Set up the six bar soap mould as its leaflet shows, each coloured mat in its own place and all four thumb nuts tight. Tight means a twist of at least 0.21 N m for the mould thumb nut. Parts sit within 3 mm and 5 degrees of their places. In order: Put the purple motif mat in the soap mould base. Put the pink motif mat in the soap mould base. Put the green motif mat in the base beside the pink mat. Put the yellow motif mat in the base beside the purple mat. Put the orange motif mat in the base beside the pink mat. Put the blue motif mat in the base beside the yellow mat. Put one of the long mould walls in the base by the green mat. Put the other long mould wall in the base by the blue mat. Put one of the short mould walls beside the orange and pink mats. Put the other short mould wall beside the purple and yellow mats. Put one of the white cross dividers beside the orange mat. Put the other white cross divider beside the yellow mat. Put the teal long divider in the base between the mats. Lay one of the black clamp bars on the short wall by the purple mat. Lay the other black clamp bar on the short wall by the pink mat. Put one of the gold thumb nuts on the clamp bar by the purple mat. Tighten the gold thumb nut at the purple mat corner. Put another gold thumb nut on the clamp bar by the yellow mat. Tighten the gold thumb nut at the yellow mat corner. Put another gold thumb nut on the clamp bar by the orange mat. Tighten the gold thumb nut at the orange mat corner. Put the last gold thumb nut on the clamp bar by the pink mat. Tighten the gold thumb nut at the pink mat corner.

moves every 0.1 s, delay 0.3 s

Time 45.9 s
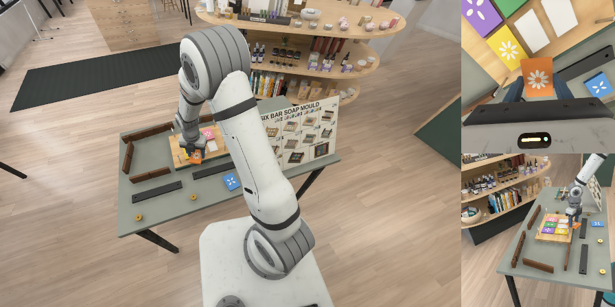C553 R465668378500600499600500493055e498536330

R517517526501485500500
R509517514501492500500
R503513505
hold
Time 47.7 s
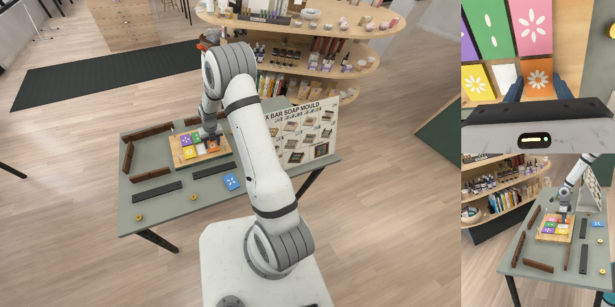C553 R479679400500600500594500535055e503548347

R500500500
hold
hold
hold
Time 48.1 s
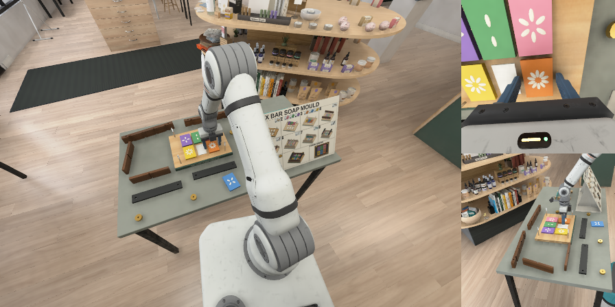C553 R479679400500600499594500535064e503548347

hold
R500493500
R500484500
R500472499
R499463496500502500536
R495460486500508500500
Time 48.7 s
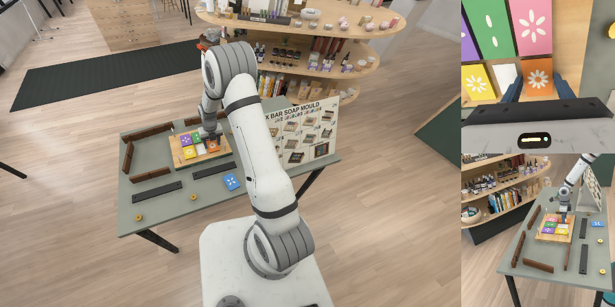C553 R479679400500600499594500535060e503548347

R492463474500516500500
R490474459500526500500
R491486448500533500500
R498495440499538500500
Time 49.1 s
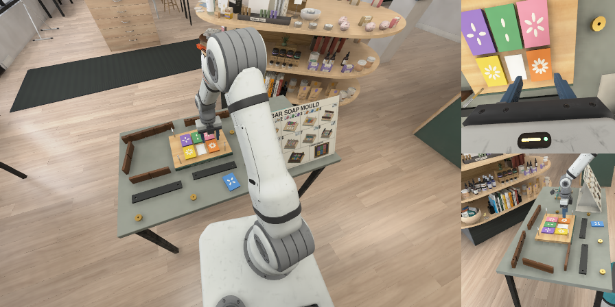C553 R478663396500600500596500528065e505539339

R509498438499539500500
R523500442499540500500
R535502449500540500500
R545508458499539500500
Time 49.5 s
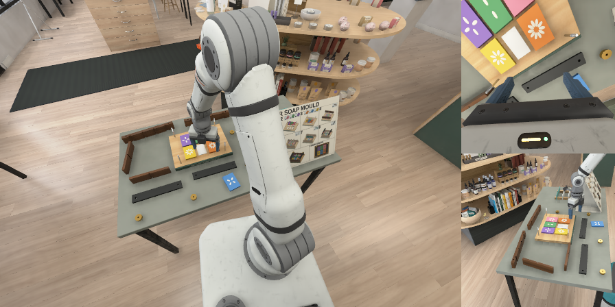C553 R476658375500600500598500480096e507529325

R550515467499538500500
R546524477499532500500
R536529486500524500500
R522525493500514500500
